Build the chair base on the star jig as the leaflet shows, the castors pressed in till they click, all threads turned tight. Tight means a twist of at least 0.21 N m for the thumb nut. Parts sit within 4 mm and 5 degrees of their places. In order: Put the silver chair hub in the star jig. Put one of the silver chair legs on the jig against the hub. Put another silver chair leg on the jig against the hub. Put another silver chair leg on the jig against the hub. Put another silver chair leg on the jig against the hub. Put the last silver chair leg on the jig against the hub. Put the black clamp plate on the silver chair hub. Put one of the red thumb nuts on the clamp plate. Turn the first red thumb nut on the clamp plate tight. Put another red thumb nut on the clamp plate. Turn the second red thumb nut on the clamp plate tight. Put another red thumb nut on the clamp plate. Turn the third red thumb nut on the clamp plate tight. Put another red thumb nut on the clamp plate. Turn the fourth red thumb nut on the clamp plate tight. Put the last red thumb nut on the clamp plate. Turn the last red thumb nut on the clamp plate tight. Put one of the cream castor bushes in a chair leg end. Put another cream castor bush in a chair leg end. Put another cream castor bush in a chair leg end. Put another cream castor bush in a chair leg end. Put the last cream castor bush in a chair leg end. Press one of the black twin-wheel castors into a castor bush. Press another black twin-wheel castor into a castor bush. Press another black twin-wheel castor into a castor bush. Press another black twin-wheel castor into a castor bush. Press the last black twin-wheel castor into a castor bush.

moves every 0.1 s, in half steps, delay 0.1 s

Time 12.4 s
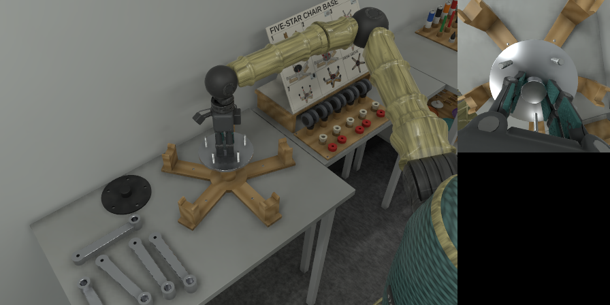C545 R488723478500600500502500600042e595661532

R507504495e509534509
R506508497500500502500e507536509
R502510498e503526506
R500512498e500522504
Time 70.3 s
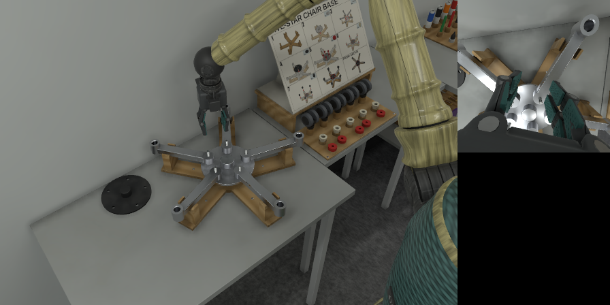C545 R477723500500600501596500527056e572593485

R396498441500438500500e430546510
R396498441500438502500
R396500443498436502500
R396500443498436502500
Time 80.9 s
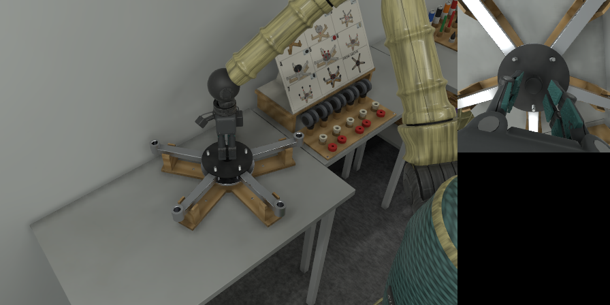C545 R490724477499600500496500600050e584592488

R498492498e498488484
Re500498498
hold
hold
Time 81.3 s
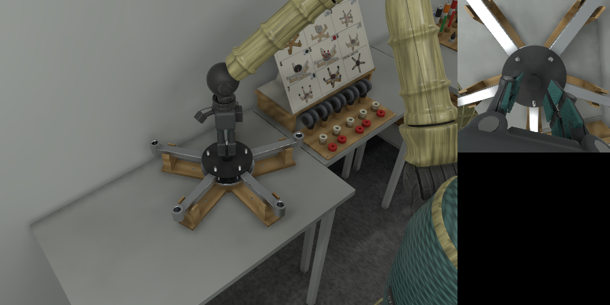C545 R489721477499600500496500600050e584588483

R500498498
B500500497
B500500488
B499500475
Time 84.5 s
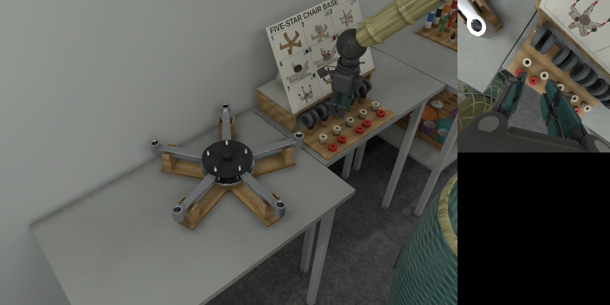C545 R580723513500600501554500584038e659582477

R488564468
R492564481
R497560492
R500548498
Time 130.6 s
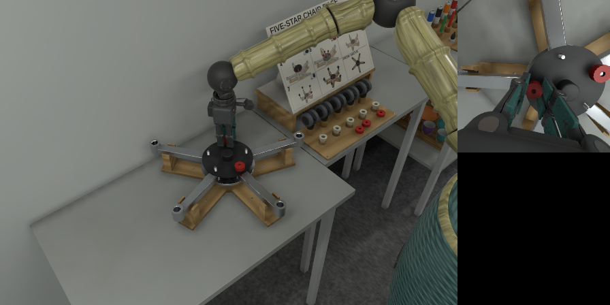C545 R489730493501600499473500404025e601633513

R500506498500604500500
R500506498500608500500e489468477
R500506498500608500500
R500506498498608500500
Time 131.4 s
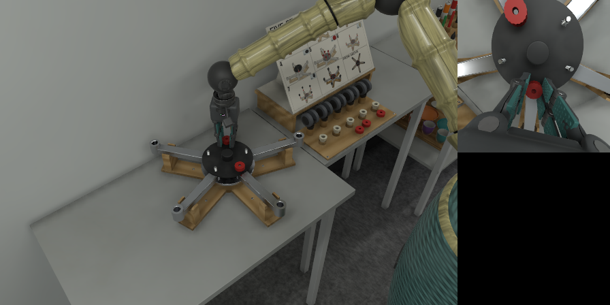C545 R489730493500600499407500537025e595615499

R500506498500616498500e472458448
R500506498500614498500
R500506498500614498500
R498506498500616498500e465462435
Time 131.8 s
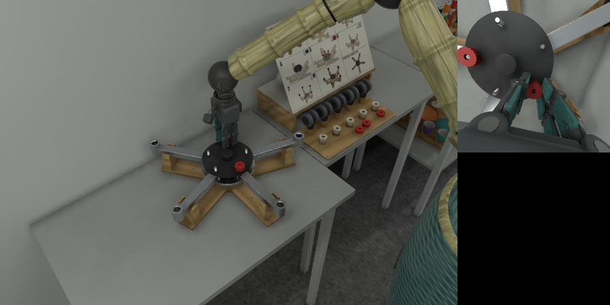C545 R489730493500600499458501591025e591608490

R498506498500614498500
R500506498498616498500
R500506498498616498500
R500506498500616498500e456476426
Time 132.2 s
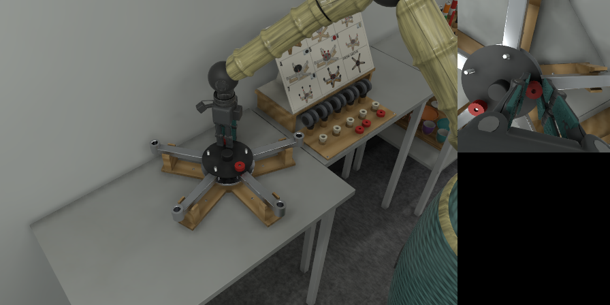C545 R489730493500600499542501591025e584600475

R498506498500616498500
R498508498498614498500
R500508498498616498500
R500508498500616498500
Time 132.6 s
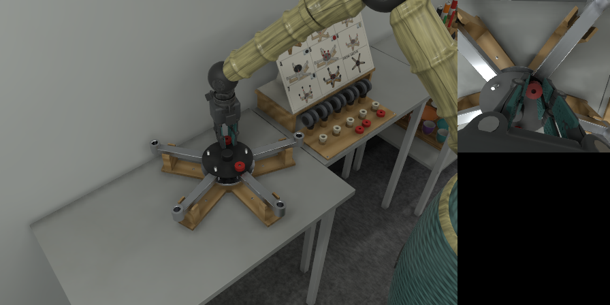C545 R489730493500600499596500527025e575595459

R500508496500616498500e451502420
R500508496500614498500e453508424
R500508496498614498500e451514422
R500508498498606498500e454518430
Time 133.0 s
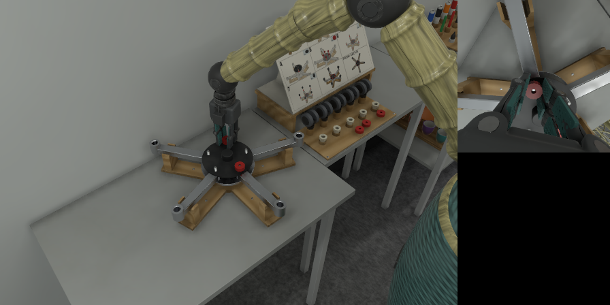C545 R489730493499600500583500444025e566594442

R500508496498590498500e470514460
R500508498498560498500e487508488
R500508498498524498500e496504504
Re497504506
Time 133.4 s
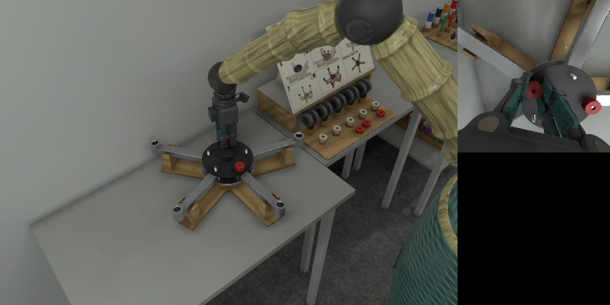C545 R489730493499600500532500405025e560596432

hold
R500508496498500498512
hold
hold
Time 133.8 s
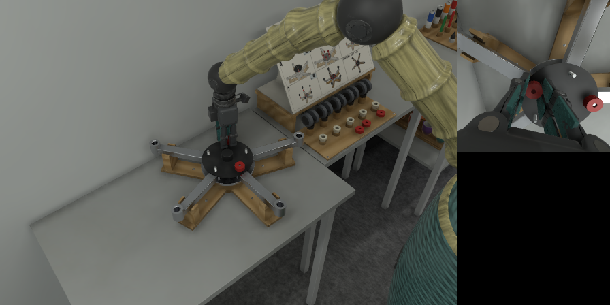C545 R489731493500600500530500405032e560596432

R500498500
hold
R500500500500474500500
R500500500500436500500
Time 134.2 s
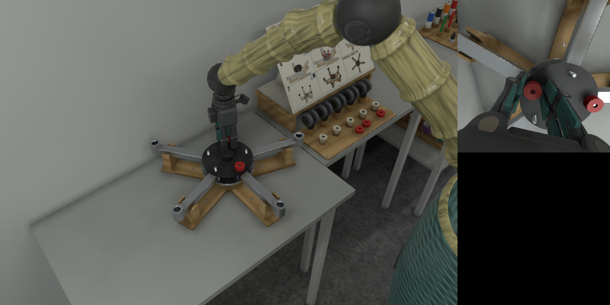C545 R489731493501600499530499405037e560597432

R500498500500408502500
R500498502500396502500e545490576
R500498500500392500500
R500498500500390500500
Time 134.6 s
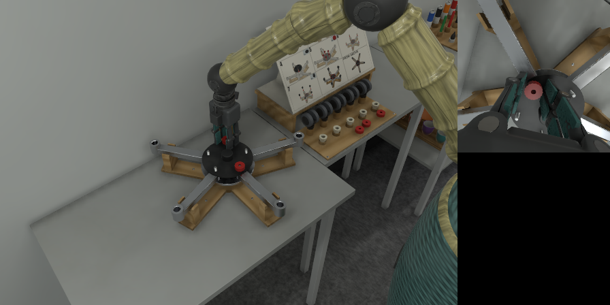C545 R489731493500600499580499441037e567595445

R500500498500388500500e545506580
R500500500500388502500
R502500502498390502500
R500498500498390500500
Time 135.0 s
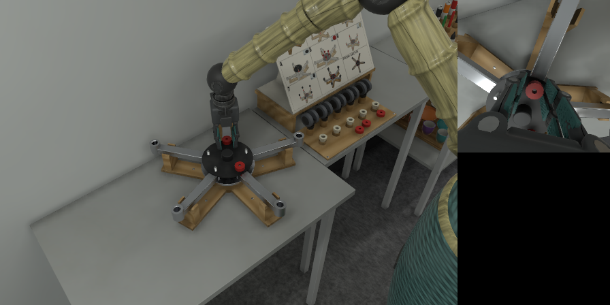C545 R489731493500600499595500532037e579597466

R498498498500390500500
R500500498500390500500e538530573
R500500500500388502500
R500500502500388502500
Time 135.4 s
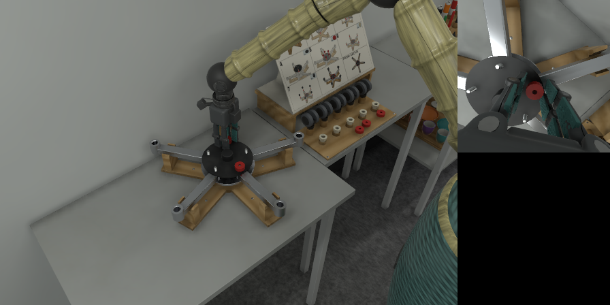C545 R489731492501600499549500587037e584601477

R500500500500390500500
R500498498500388500500e531544564
R500500498500390500500
R502500500500390502500
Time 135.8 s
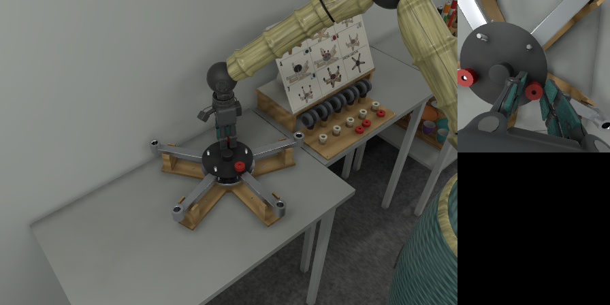C545 R489731493501600500466501594037e592610492

R500500500500388502500e524546551
R500500498500388500500
R500502500500392500500
R500500500500392500500e516544538
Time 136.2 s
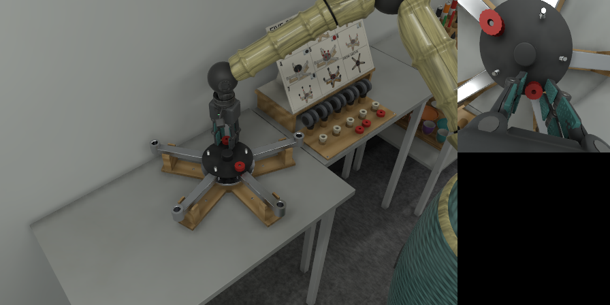C545 R489731493501600500407501537037e597619502

R500498498500394500500
R500500498498394500500
R498500498498408500500e511536525
R500500500500438502500
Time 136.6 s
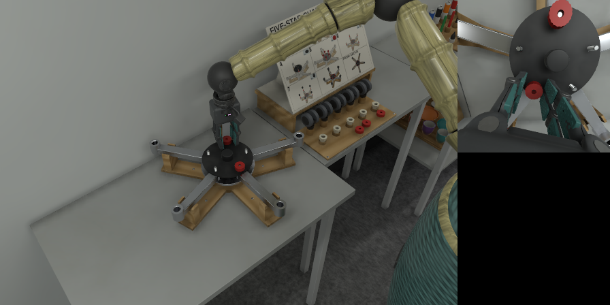C545 R489731493501600499414500449037e600630511

R500500500500464502479
hold
hold
R500500498500500500500
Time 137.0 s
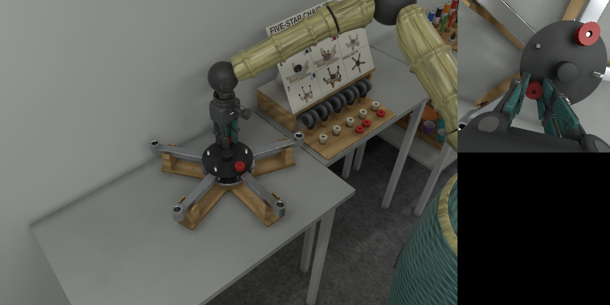C545 R489731493500600499428500431025e601631512

R500500500500518500500
R500500498500548498500
R500500498500578498500e492476483
R500500498500596498500
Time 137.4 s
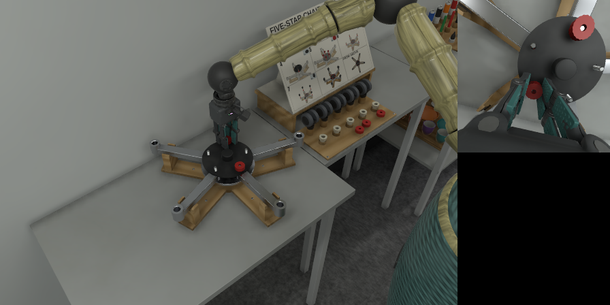C545 R489731493500600499417500444025e600629510

R500500498500606498500e487462470
R500500498500608498500
R500500498500610498500e482460464
R500500498500610498500
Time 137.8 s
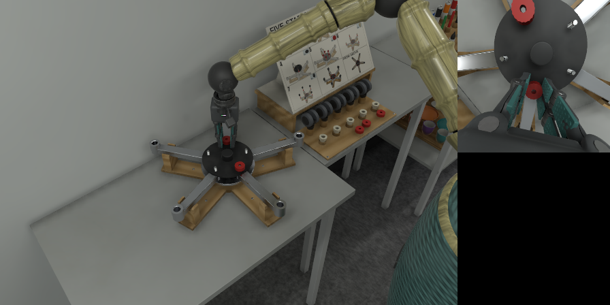C545 R489731493500600499402500518025e598622505

R500500498498610498500
R498500498498608498500e475460455
R498500498498608498500
R498500498498608498500e472462446
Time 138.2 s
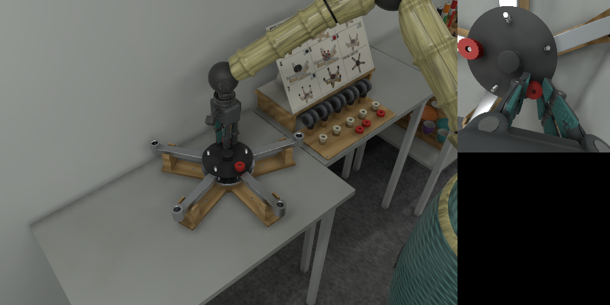C545 R489731493500600500448500585025e593612495

R500500498498610498500
R500500498498610498500e469466442
R500500498498608498500
R498502498498610498500
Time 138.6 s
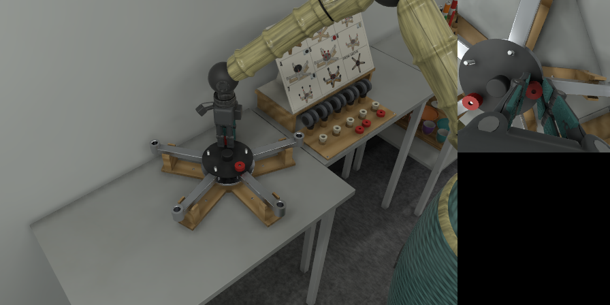C545 R489731493500600500538500593025e585601478

R498502498498610498500e464476433
R498502498498610498500
R500502498500608498500
R500502498500610498500e460486429
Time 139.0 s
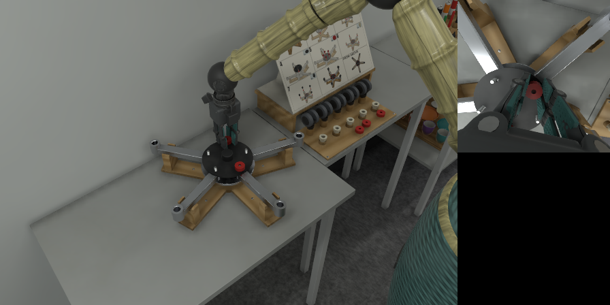C545 R489731493500600499590500544025e579597467

R500502496500610498500
R500502496500608498500
R500502496500608498500
R500502496500610498500e456504428
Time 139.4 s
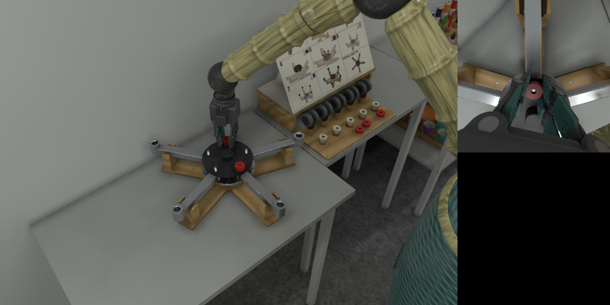C545 R489731493500600499593500463025e571594451

R500502496498602498500
R500502498498588498500
R500502496498562498500
R500502496498528498500
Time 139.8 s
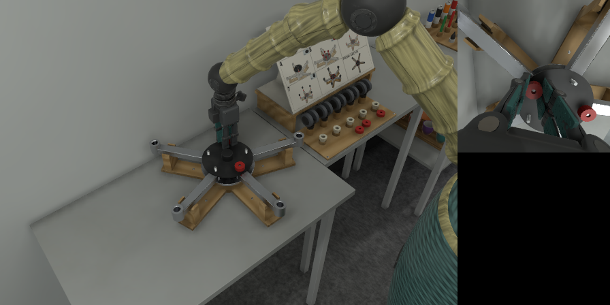C545 R489730493500600500536500407025e561596434

hold
hold
R500502496498498498512
hold
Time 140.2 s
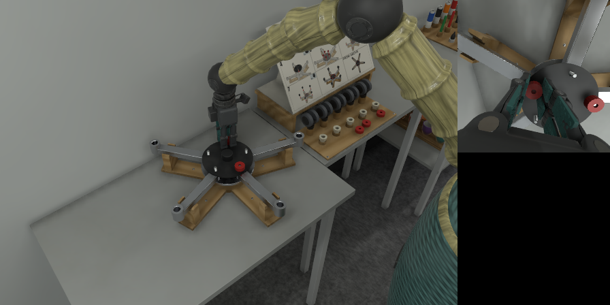C545 R489730493500600500529500404025e561596433

hold
R500500500
R500500500500494500500
R500500500500462500500
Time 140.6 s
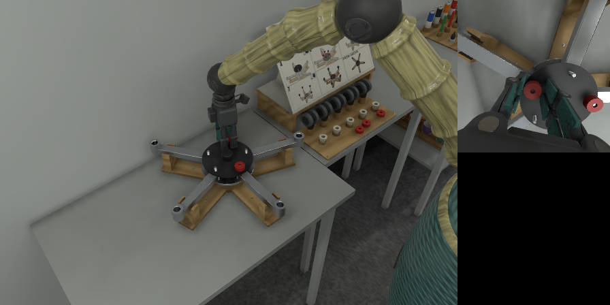C545 R489731493501600499530499405037e561596433

R500500500500426500500
R500500502500404502500
R500498500500394502500e545494578
R500498498500388500500
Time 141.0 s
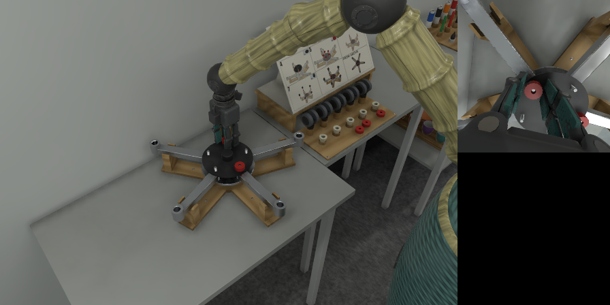C545 R489731493500600499571499429037e565595442

R500498500500388500500
R500500500500390500500
R500500500498390500500e544516584
R500500500498390500500
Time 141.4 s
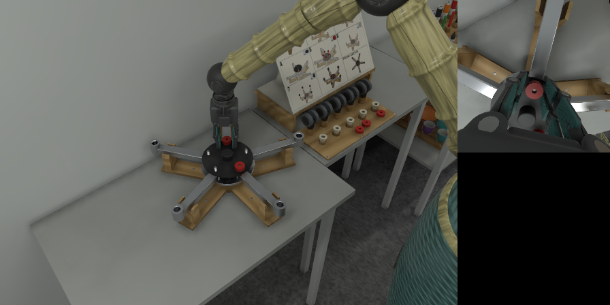C545 R489731493501600500600499507037e575595459

R500500502500390502500
R500500498500390502500
R500498498500388502500e539532575
R500500500500390500500
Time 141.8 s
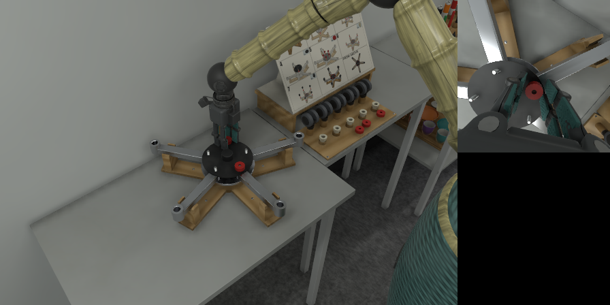C545 R489731493501600499561500579037e583600475

R500500500500390500500
R500500498500388500500e532544566
R500500498500390500500
R502500502498390500500
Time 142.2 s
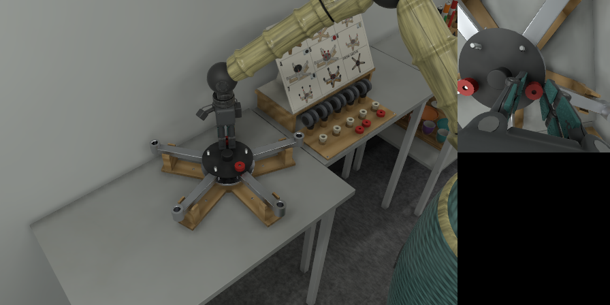C545 R489731493501600500480500598037e591609490

R500500500498388502500
R498500498500388502500e522546549
R500500498500390500500
R500500500500392500500
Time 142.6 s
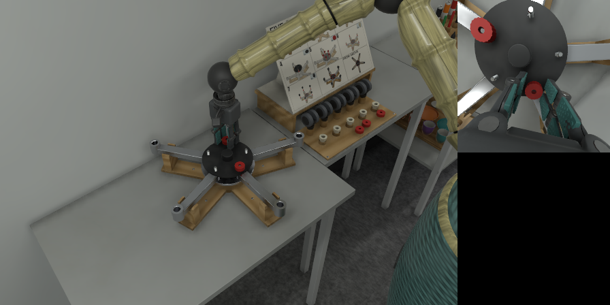C545 R489731493500600499413501549037e596618501

R500500500500394502500e516542536
R500500498500394502500
R500500500500396500500e513538528
R500500500500416500500
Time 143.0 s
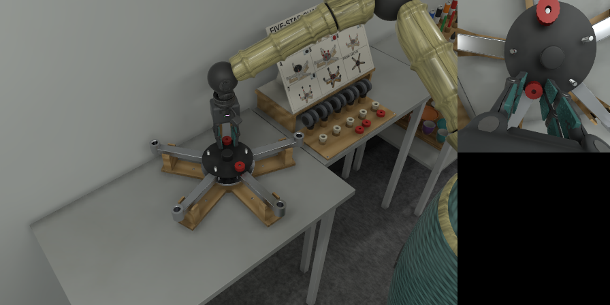C545 R489731493500600499408500461037e600629510

R500500500500446500479
R500500498500472500500
hold
hold
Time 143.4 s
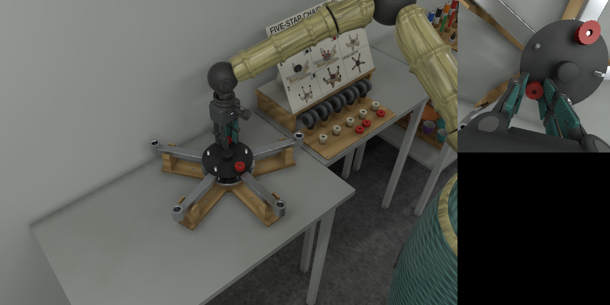C545 R489731493501600499428500431025e600632512

hold
R500500498500526500500
R500500498500558500500e497484490
R500500498500584500500
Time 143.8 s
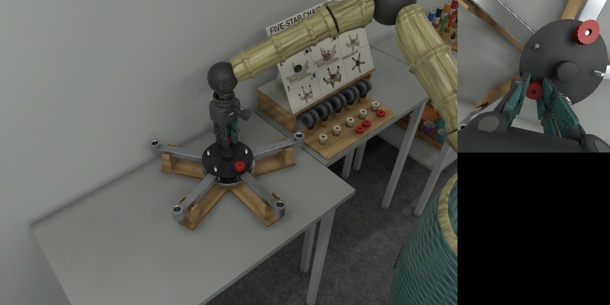C545 R489731493501600499423500437025e600631511

R500500498500602500500e491468477
R500500498500608500500
R498500498500608500500
R500500498500608498500e484460464
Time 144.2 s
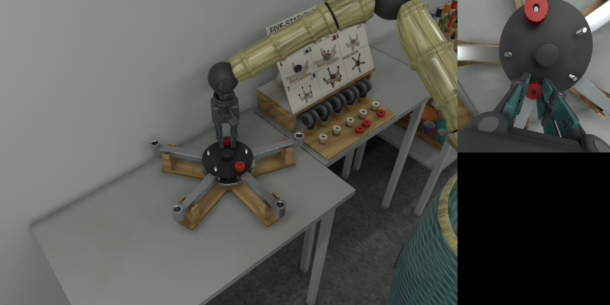C545 R489731493500600499401500514024e597621504

R500500498500610498500
R500500498500610498500
R500500498500610498500e477458455
R498500498500610498500
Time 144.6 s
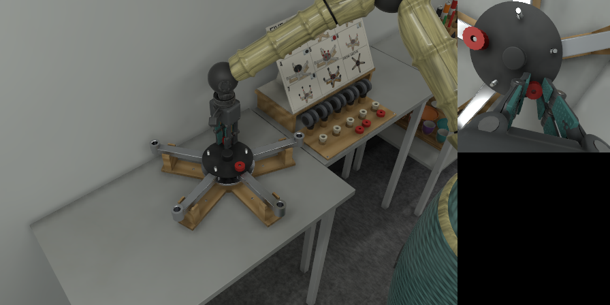C545 R489731493500600500444500583024e593612495

R500500498498610498500
R498500498498610498500
R498500498498610498500e469466440
R500502498500610498500
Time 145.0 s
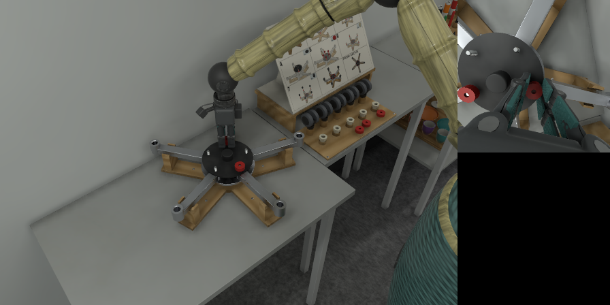C545 R489731493500600499514501599024e588605485

R500502498500610498500e467472436
R498502496498608498500
R500502496498608498500
R500502496500608498500
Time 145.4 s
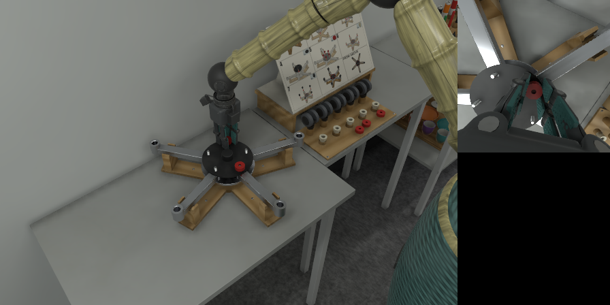C545 R489731493500600499583500556024e582599471

R498502496500610498500e458484427
R498502496500608498500
R500502496500608498500
R500502496500608498500
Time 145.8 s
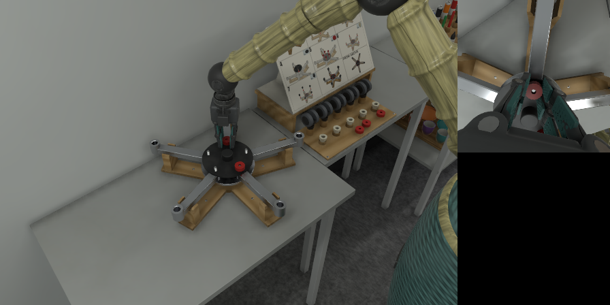C545 R489731493500600499594500467024e571594451

R500502496500608498500e454506426
R498502496498598498500
R498502496498584498500
R498502496498552498500
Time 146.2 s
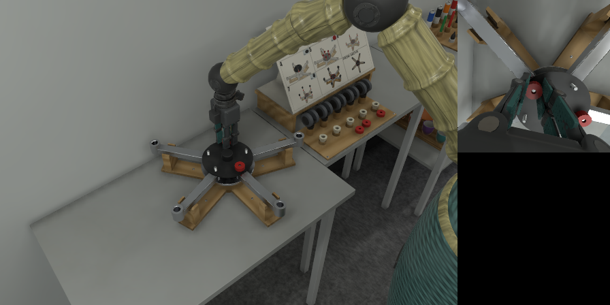C545 R489731493499600499551500414024e564595439

hold
hold
R500502498498498498512
hold
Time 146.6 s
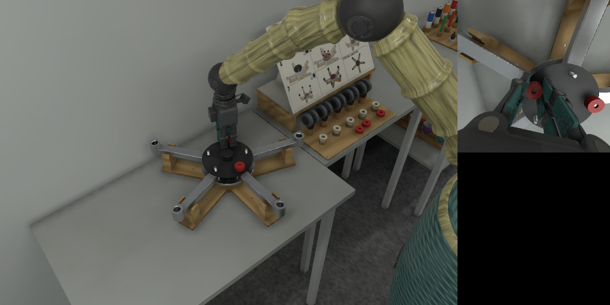C545 R489731493500600500529500404024e561596434

hold
R500500498
R500500498500498500500
R500500500500470500500
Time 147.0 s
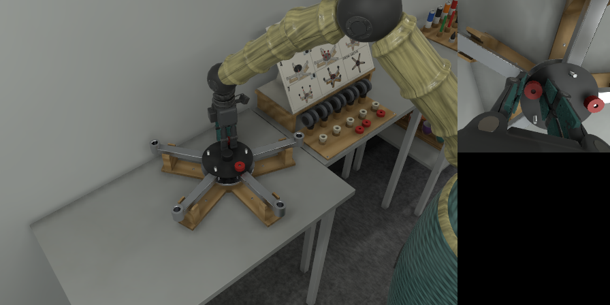C545 R489731493500600499530499405037e561596435

R500500500500432500500
R502500500500406500500e538492567
R500498500500394500500
R500498500500392502500
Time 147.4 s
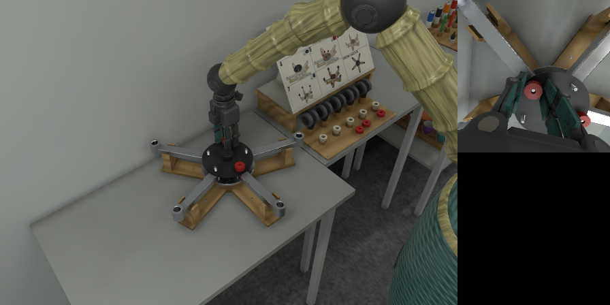C545 R489731493501600499568499427037e566595443

R500500500500390502500
R500500500500390500500e543510582
R500500500500388500500
R500500500498388500500
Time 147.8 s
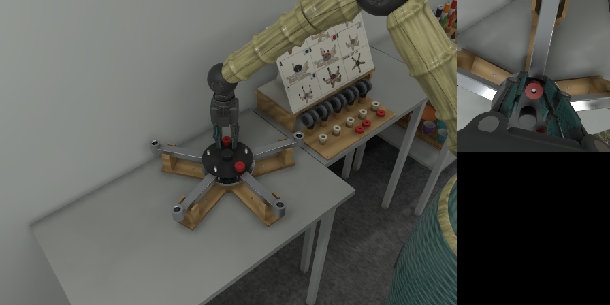C545 R489731493501600500600499502037e575596460

R500498498498390500500
R500498500500390502500
R500500500500390502500e538532573
R500500500500388500500
